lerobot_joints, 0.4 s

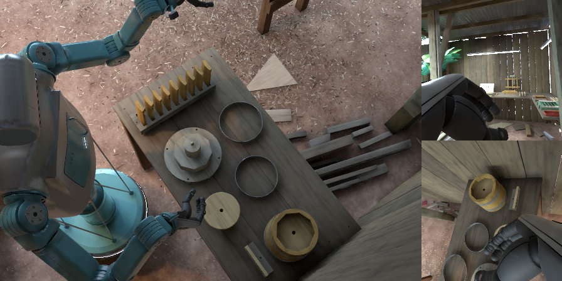R joints 40 38 -13 119 60 -94 126, 501 -191 407, 33 87 -36, 47 -48 -74, 28, tips 15 25 124, 21 68 126, 4 68 125. L joints 46 26 5 110 -2 -79 58, 594 435 532, 81 -4 -58, -37 -80 -47, 22, tips 15 -28 124, 21 -65 125, 4 -65 125. Torso joints 427. Base. Camera 498 -487 1683, 4 35 -94, 100 -8 2
{"right_j1.pos": 40.3, "right_j2.pos": 38.0, "right_j3.pos": -12.6, "right_j4.pos": 119.0, "right_j5.pos": 59.9, "right_j6.pos": -93.9, "right_j7.pos": 126.0, "right_grip.pos": 29, "right_thumb_x.pos": 15.1, "right_thumb_y.pos": 25.5, "right_thumb_z.pos": 124.4, "right_index_x.pos": 21.1, "right_index_y.pos": 68.0, "right_index_z.pos": 125.5, "right_middle_x.pos": 4.2, "right_middle_y.pos": 68.2, "right_middle_z.pos": 125.4, "left_j1.pos": 45.9, "left_j2.pos": 26.2, "left_j3.pos": 5.2, "left_j4.pos": 110.3, "left_j5.pos": -2.1, "left_j6.pos": -78.9, "left_j7.pos": 58.3, "left_grip.pos": 23, "left_thumb_x.pos": 15.1, "left_thumb_y.pos": -28.1, "left_thumb_z.pos": 124.3, "left_index_x.pos": 21.0, "left_index_y.pos": -65.4, "left_index_z.pos": 125.3, "left_middle_x.pos": 4.2, "left_middle_y.pos": -65.3, "left_middle_z.pos": 125.1, "t1.pos": 426.7, "forward.pos": 0.0, "left.pos": 0.0, "turn_left.pos": 0.0}

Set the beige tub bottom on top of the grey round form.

{"right_j1.pos": 28.0, "right_j2.pos": 35.6, "right_j3.pos": -10.5, "right_j4.pos": 111.2, "right_j5.pos": 58.3, "right_j6.pos": -86.4, "right_j7.pos": 127.5, "right_grip.pos": 29, "right_thumb_x.pos": 15.2, "right_thumb_y.pos": 25.5, "right_thumb_z.pos": 124.4, "right_index_x.pos": 21.0, "right_index_y.pos": 68.1, "right_index_z.pos": 125.5, "right_middle_x.pos": 4.2, "right_middle_y.pos": 68.1, "right_middle_z.pos": 125.4, "left_j1.pos": 45.7, "left_j2.pos": 28.4, "left_j3.pos": -0.4, "left_j4.pos": 105.0, "left_j5.pos": -1.7, "left_j6.pos": -85.3, "left_j7.pos": 50.9, "left_grip.pos": 23, "left_thumb_x.pos": 15.3, "left_thumb_y.pos": -27.7, "left_thumb_z.pos": 124.4, "left_index_x.pos": 21.0, "left_index_y.pos": -65.5, "left_index_z.pos": 125.7, "left_middle_x.pos": 4.2, "left_middle_y.pos": -65.0, "left_middle_z.pos": 125.5, "t1.pos": 426.7, "forward.pos": 0.0, "left.pos": 0.0, "turn_left.pos": 0.0}
